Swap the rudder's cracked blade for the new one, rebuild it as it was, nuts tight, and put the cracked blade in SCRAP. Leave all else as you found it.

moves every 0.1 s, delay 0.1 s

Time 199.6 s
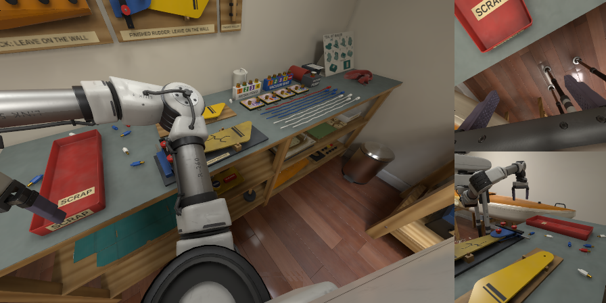C545 R406577275500600500596500528110e476544326

hold
B502498503
B506491510
B513483520
B519475530
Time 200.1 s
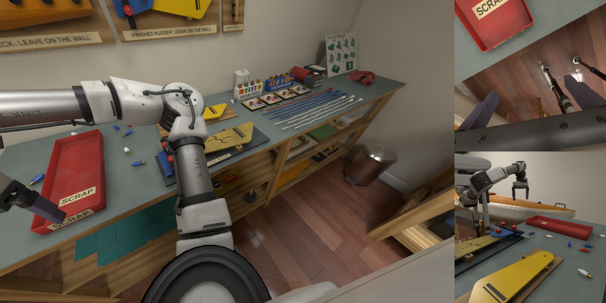C545 R406577275500600500596500528110e476544326

B525469538
B528464543
B529462545
B529463545
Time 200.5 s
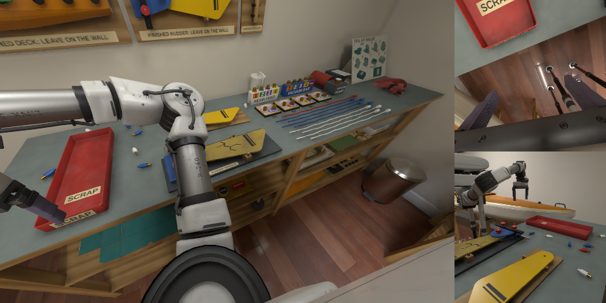C545 R406577275500600500596500528110e477544325

B527465543
B524470537
B519476529
B512484520
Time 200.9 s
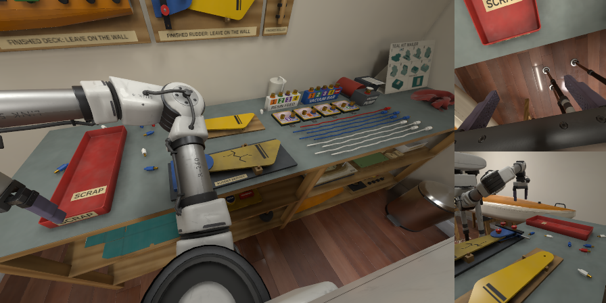C545 R405577275500600500596500528110e476543326

B505492510
hold
hold
hold
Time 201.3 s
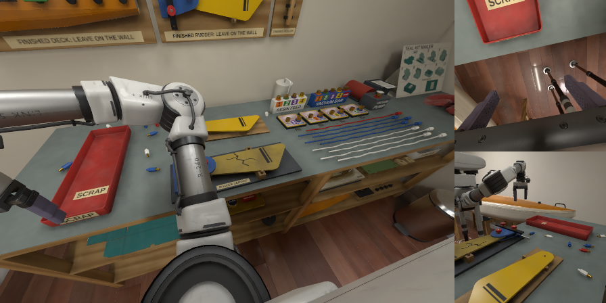C545 R406577275500600500596500528110e476544326

hold
hold
R509501508500517500460
R519503516500534500460
R526504521500546500460
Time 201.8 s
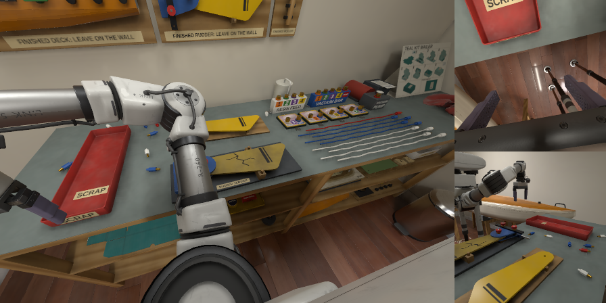C545 R407577276500600500598500520110e478543326

R528504522500550500500
R528504523500553500460
R529504524500553500460e543499499
R529504524500553500473e541501498
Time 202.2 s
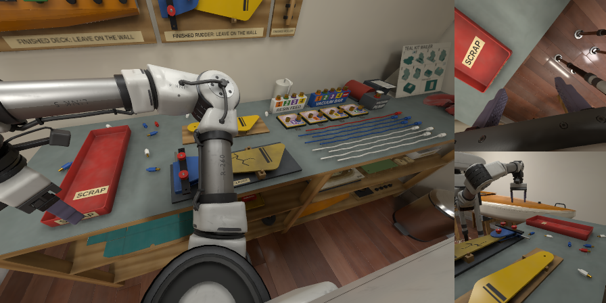C545 R418579285500600500588500452073e497537326

R528504524500553500500e538507499
R528504524500553500500e540502494
R529505523500553500500e541499490
R529504524500553500500e539502490
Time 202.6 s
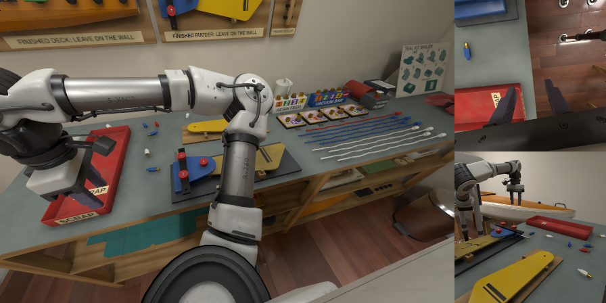C545 R431581296500600500520500402046e519538323

R529504523500552500500e537500487
R528504524500552500500e536502487
R529504524500553499500e534501485
R529504524500553499500e533497481
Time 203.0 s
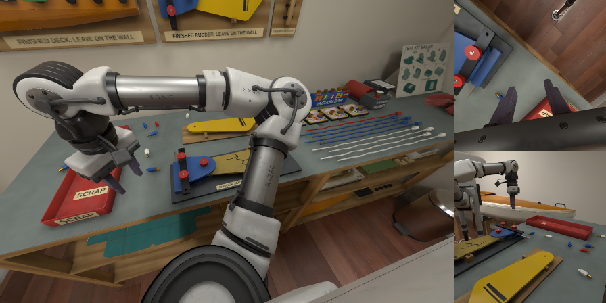C545 R442583305500600500455500411046e531539319

R529504524500553500500e530504484
R528504523500553500500e529503483
R528505523500553500500e527499480
R529504524500553500500e525502482
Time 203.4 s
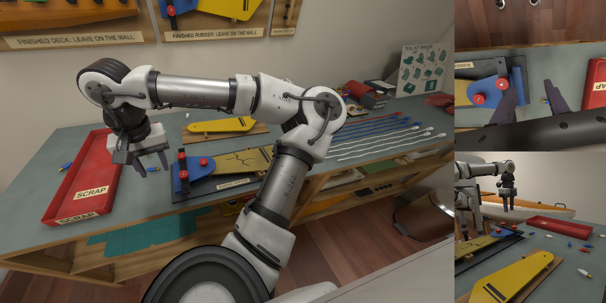C545 R454584315500600500405500467046e544540312

R529504524500553500500e523501481
R529504524500553500500e521506485
R529504523500553499500e518502484
R528504523500552500500e516498482
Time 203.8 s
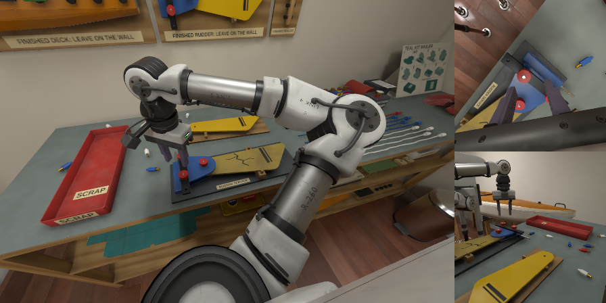C545 R468586326500600500414500551046e556542303

R528504523500551500500e515502485
R525504521500547500500e512502488
R521504518500539499500e508496488
R512502510500523499500
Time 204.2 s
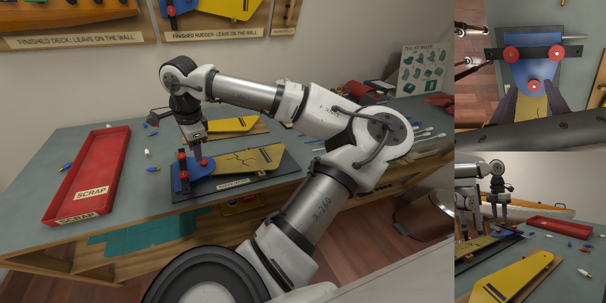C545 R479588335499600500468500595046e561541296

R504500503
hold
hold
R500500500
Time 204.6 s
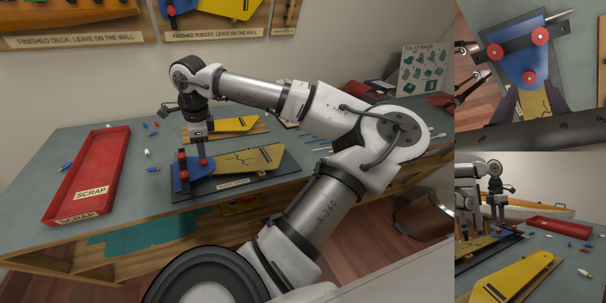C545 R481588337500600499480501598046e561540296

hold
R500505500501505500500
R500515499501513500500
R500522499500519500500
R500524499500520501500
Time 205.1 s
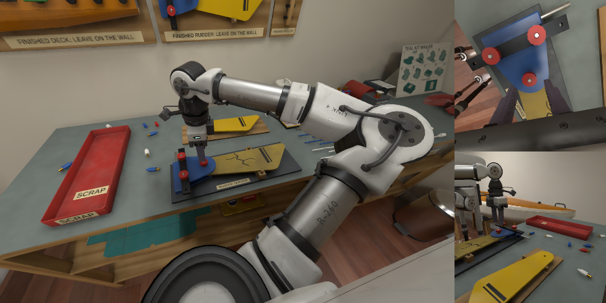C545 R481593336500600500496500600046e561540295

R501523500500516501500
R501520499500509500500
R500514500500503500460
R500506500500500500460
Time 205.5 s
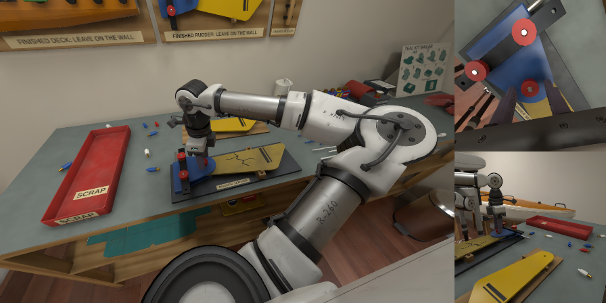C545 R481601336500600500512500599046e562540294

R500502500500500500460
R500500500
R500500500500500500464
hold
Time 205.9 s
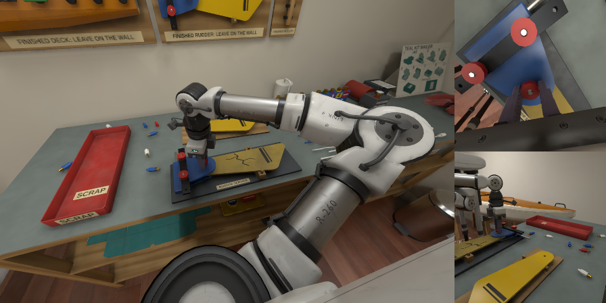C545 R481602336500600500512500599027e562540295

hold
hold
R500499500500476500500e503513505
R500499500500453500500
R500499500500442500500
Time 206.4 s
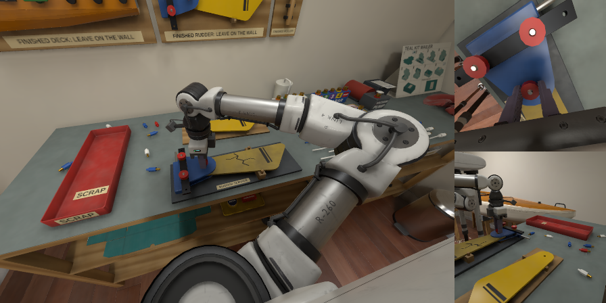C545 R481602336500600500479500598027e563545296

R500499500500442500500
R500499500500442500500e502525510
R500499500500442500500
R500499500500442500500
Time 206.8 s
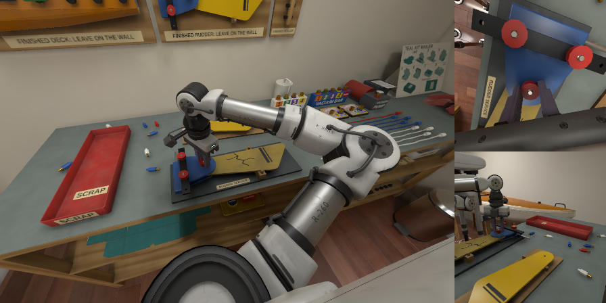C545 R481602336500600500419500559027e564552299

R500499500501441500500e500508503
R500499500501441500500e500503501
R500499500501442500500e500495498
R501499500501442500500e500499499
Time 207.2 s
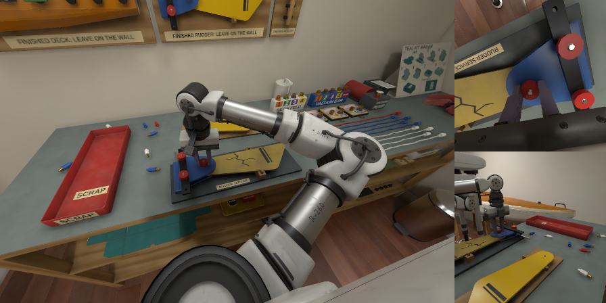C545 R481602336500600500405500469027e564557301

R501499500501442500500e500499499
R500499500500441500500e500500500
R500499500500441500500e500502501
R500499500501442500500e500498499
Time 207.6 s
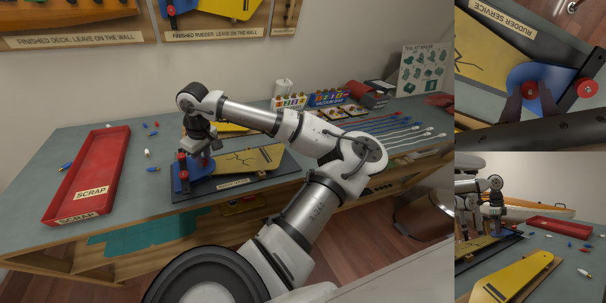C545 R481602336500600500460500408027e564558302

R501499500501442500500
R501499500500442500500e500498499
R500499500500441500500e501501500
R500499500501441500500e501497498
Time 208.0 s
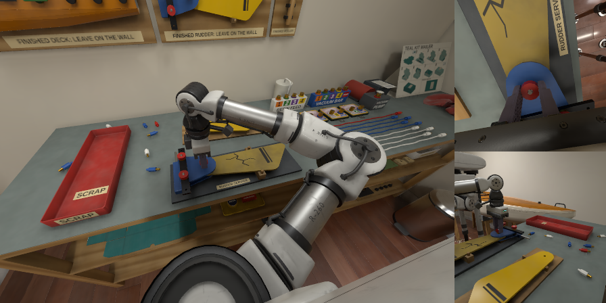C545 R481602336500600500532500405027e564558302

R500499500501442500500e500501500
R500499500500442500500e501496498
R501499500500441500500e501499499
R501499500501441500500e501501499
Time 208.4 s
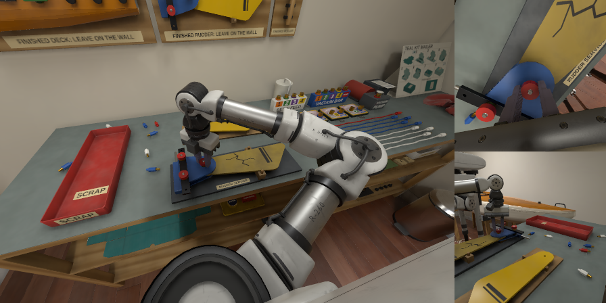C545 R481602336500600500592500461027e564557302

R500499500500442500500e501499499
R500499500500442500500
R500499500500442500500
R501500500500442500500
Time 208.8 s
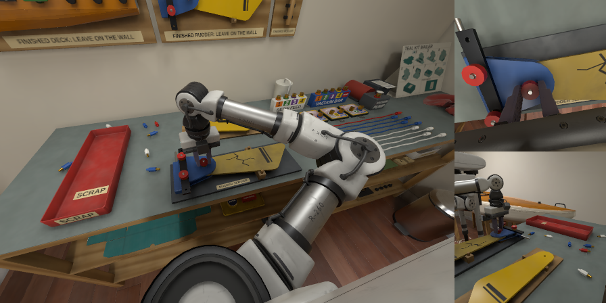C545 R481602336500600500591500542027e564558302

R501500500500445500511e498517506
R500500500500464500500
R500500500500485500500
R500500500
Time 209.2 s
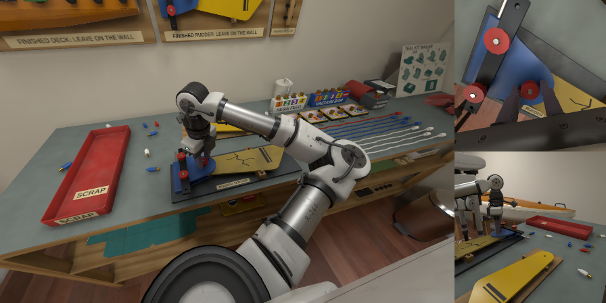C545 R481602336500600500548500588038e563566304

hold
hold
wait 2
R500500500500523500500
R500500500500547500500
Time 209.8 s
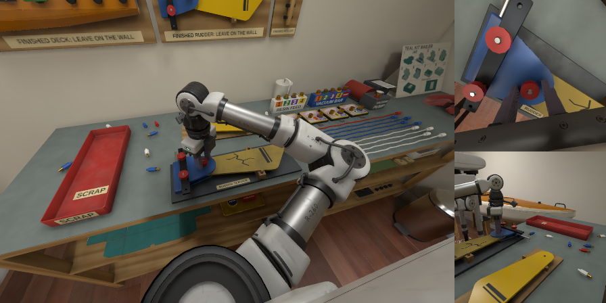C545 R481602336500600500550500587038e563566304

R500499500500558500500
R500500500500558500500
R500500500500558501500
R500500500500559500500e501475490
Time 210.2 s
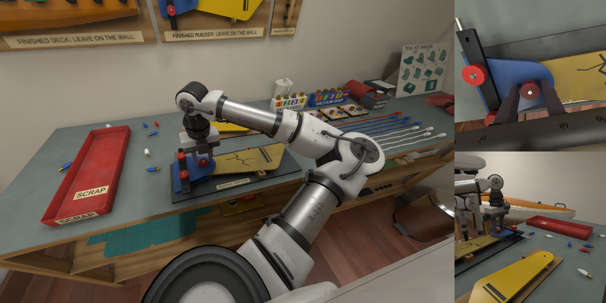C545 R481602336500600500599500513038e564556301

R500500500500559500500
R500499500500558500500
R500500500500558501500e499485493
R500500500500559501500e500493496
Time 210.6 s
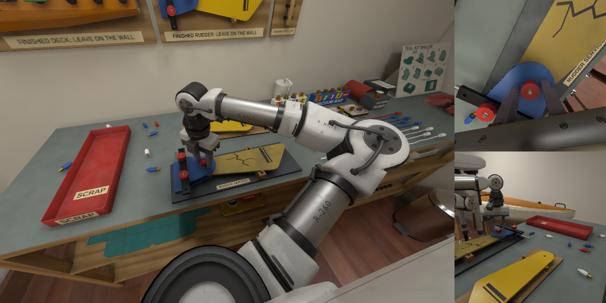C545 R481602336500600500575500434038e563547297

R500500500500559500500e500498499
R500500500500558500500e499499500
R500500500500558500500e500500500
R500500500500558500500e500500500
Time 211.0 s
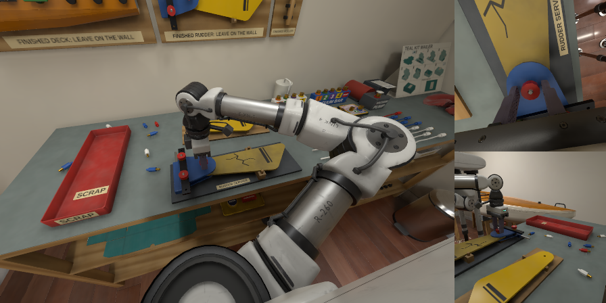C545 R481602336500600500501500400038e563546297

R500500500500559500500e501504501
R500500500500559500500e500500500
R500500500500558500500e501501500
R500500500500558500500e500497499
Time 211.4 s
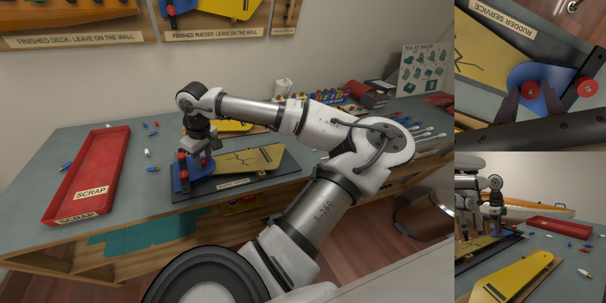C545 R481602336500600500433500426038e563547297

R500500500500558500500e501501500
R500500500500559500500e500496498
R500500500500559500500e500501500
R500500500500559500500e500498499
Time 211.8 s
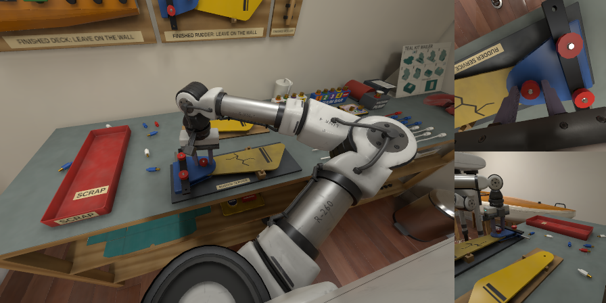C545 R481602336500600500400500501038e563546297

R500500500500558500500e501504502
R500500500500558500500e500498499
R499500500500558500500e500502501
R500500500500555500462e500498499
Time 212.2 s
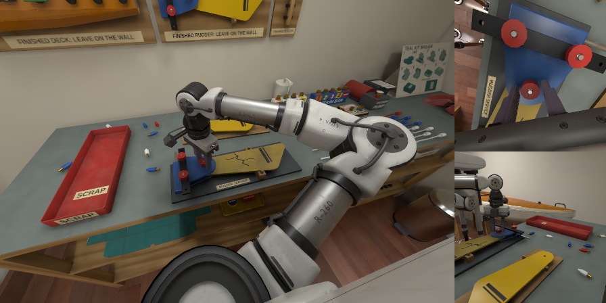C545 R481602336500600500434500575038e563546297

R500500500500536500500
R500500500500515500500
hold
R500500500
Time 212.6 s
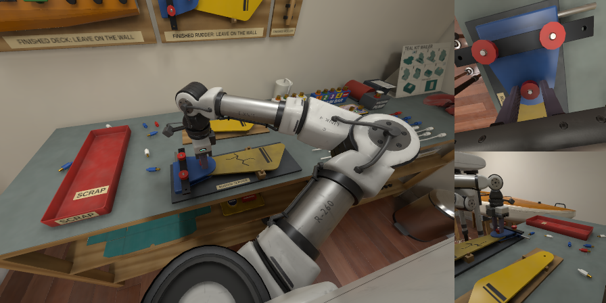C545 R481602336500600500472500596028e563545297

hold
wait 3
R500500500500477500500
R500500500500453500500
R500500500500442500500
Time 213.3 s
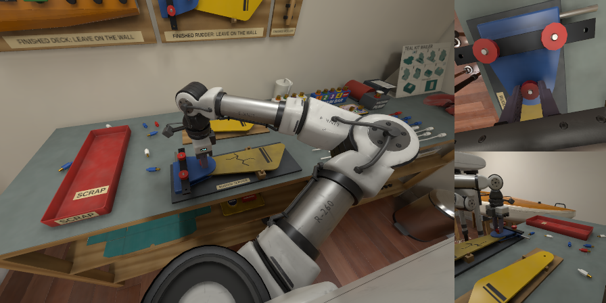C545 R481602336500600500461500592027e563546297

R500500500500442500500
R500500500500442500500e502526509
R500500500500442500500e500515506
R500500500500441500500e500505502
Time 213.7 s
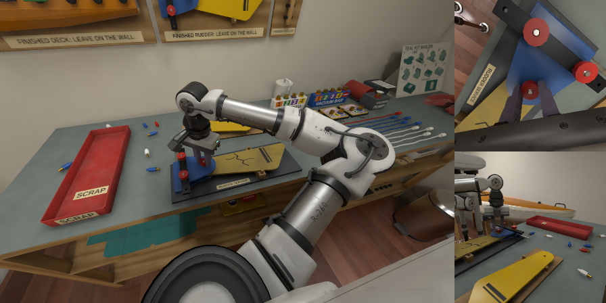C545 R481602336500600500405500532027e564556301

R500500500500441500500e501502500
R501500500500441500500e500499499
R501500500500442500500e500498499
R500500500500442500500e500497499
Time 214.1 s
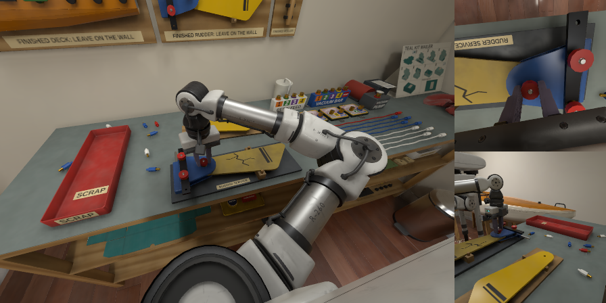C545 R481601336500600500419500442027e564557301

R500500500500441500500
R500500500501441500500e500498499
R501500500501442500500
R501500500501442500500e501498498
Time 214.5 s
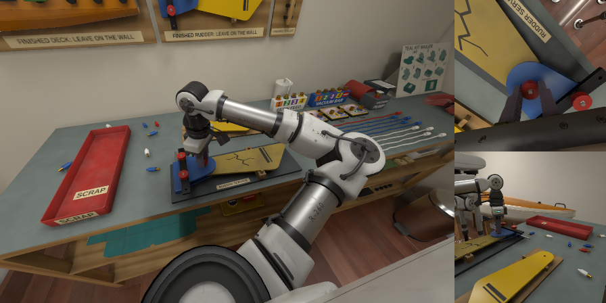C545 R481601336500600500479500402027e564557301

R501500500501441500500e500500499
R500500500501441500500e500499499
R500500500501441500500e501500499
R500500500501442500500e501499499
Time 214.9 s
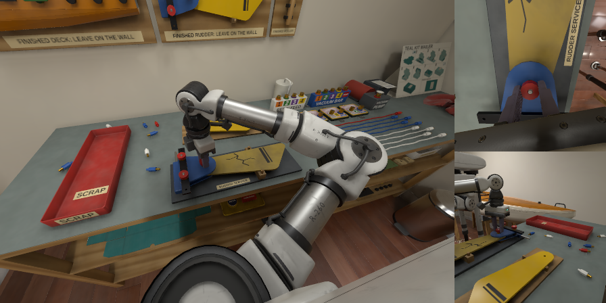C545 R481601336500600500567500426027e564557301

R501500500500442500500e501499499
R501500500500441500500e501503500
R501500500500441500500e501498498
R500500500500441500500
